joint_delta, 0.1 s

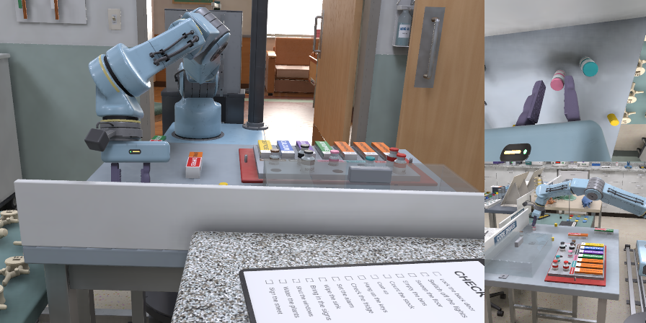R joints -11 65 -45 52 -109 -71 -14, 802 -51 908, 31 3 -95, 12 -99 0, 32. Torso joints 488. Base. Camera 1495 142 1189, -95 0 -30, -1 100 3

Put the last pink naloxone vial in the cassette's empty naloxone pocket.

R498508501507503515488500 B500500500
